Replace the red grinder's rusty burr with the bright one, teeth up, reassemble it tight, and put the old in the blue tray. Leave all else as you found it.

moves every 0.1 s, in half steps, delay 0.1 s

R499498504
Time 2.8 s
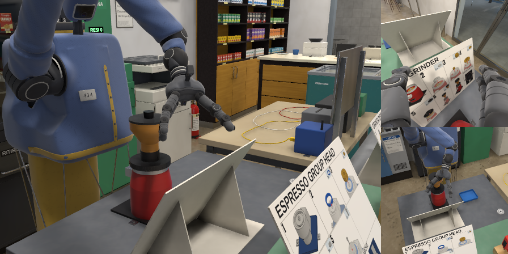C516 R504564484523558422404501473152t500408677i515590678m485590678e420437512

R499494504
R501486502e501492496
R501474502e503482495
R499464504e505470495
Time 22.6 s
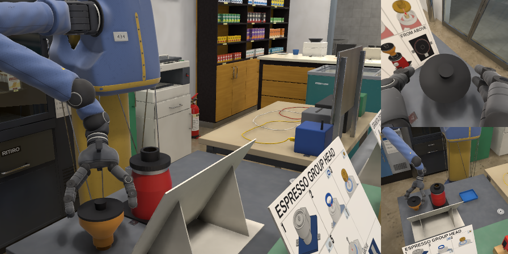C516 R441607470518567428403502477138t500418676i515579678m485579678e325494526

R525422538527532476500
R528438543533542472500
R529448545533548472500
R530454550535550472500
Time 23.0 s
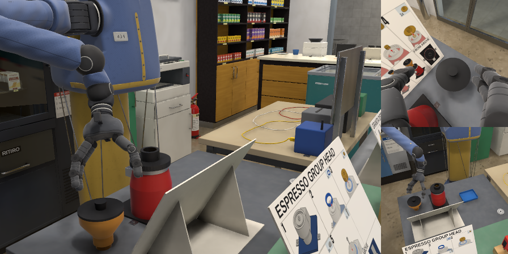C516 R446592477516576437403523503138t500418676i515579678m485579678e330489524

R533454553536554473500
R535452555536560473500e549472486
R538452558538564475500e556470486
R538454560539568477500e555472488
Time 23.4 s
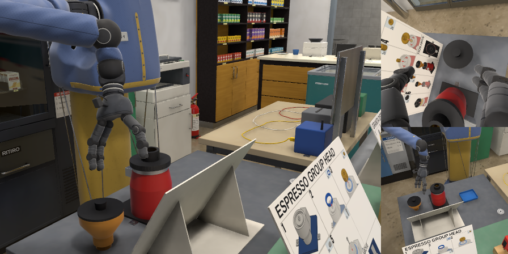C516 R453583489512588453420536548138t500418676i515579678m485579678e340483521

R538460560538570481500
R538470560537570485500e559482489
R538482560536572489500e564456493
R536492559535572493500e565426499
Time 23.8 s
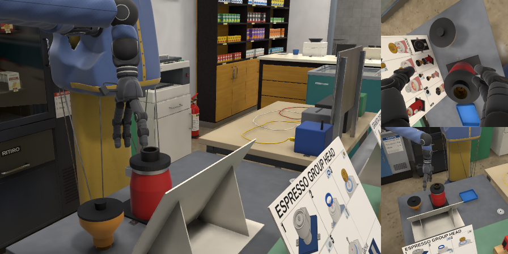C516 R461576502507596474462526589138t500418676i515579678m485579678e352476519

R536498559534572497500e569416504
R531502554531566500500e559434506
R524504542522550502500e546460504
R515504527516534502500e532476503
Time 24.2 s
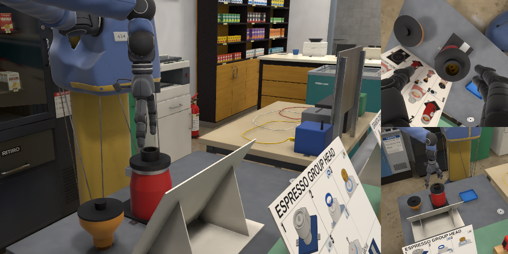C516 R468577514501600495511505599138t500418676i515579678m485579678e364462520

R508500515508518500500e518490501
Re504496501
hold
hold
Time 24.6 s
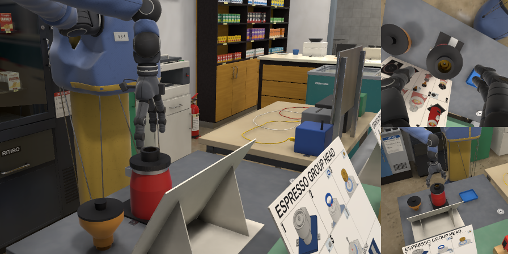C516 R469578516500600500523500597138t500418676i515579678m485579678e366459521

hold
hold
R499500502500512500500t500506500i500495500m500495500
R499502502499526502500t500513500i500488500m500488500
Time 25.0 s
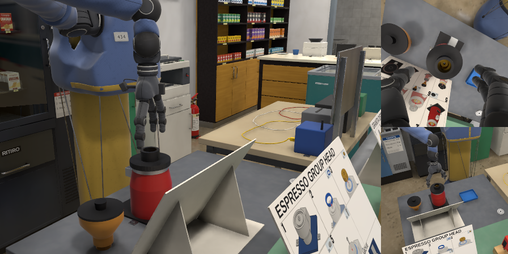C516 R469578516500600500526500597136t500420676i515578678m485578678e366460521

R499506504499540502500t500512500i500489500m500488500
R501508504500552500500t500508500i500489500m500488500
R501510504500562500500t500505500i500488500m500488500
R499510502500568500500t500504500i500488500m500488500e499518496
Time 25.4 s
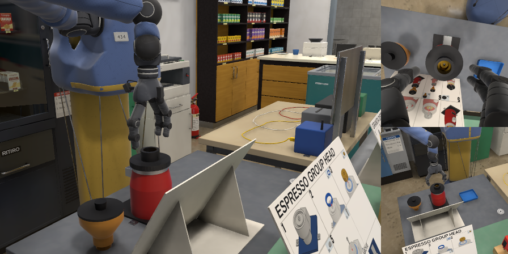C516 R469580516500600500560500580108t500432676i515563678m485563678e366463520

R501510502500568500500t500506500i500488500m500488500e499516496
R501510504500568500500t500508500i500488500m500488500e499520496
R501510504498570499500t500509500i500495500m500495500e499522496
R499510502498570499500t500509500i500495500m500495500e501522496
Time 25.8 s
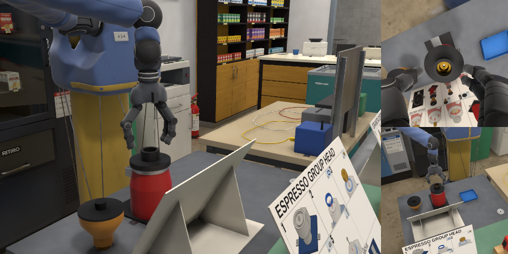C516 R469583516500600500592500539086t500441676i515550678m485549678e366466519

R499510502500570500500t500509500i500497500e501522496
R501510504500568500500t500503500i500499500m500499500e499514498
R501510504500568500500t500510500i500489499m500490499e504492501
R501510504500570500500t500503500i500498500m500499500e504490501
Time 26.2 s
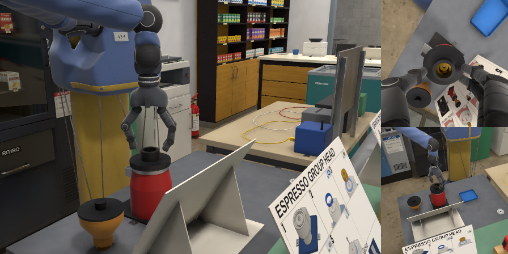C516 R469586516500600500599500487074t500449676i515546678m485546678e367467519

R501508502500568500500t500513499i500491499m500491499
R499510504500564500500t500499500i500504500m500504500
R499508502498554499500t500498500
R499508504500542500500m500505501
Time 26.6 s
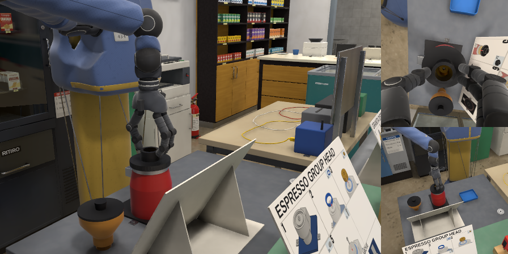C516 R470589516500600500584500446065t500455676i515543678m485543677e367469519

R501506504500526500500e502508499
R501506502500512500500
R501508504
R499510504
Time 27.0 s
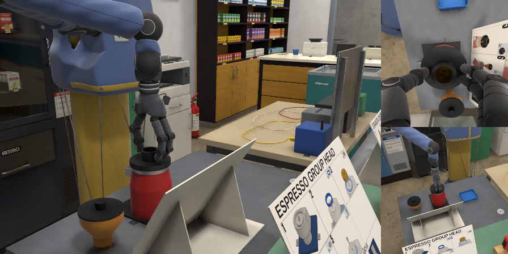C516 R470591516500600501574501432072t500452676i515546678m485547678e368470518

R499510502
R499510502
hold
hold
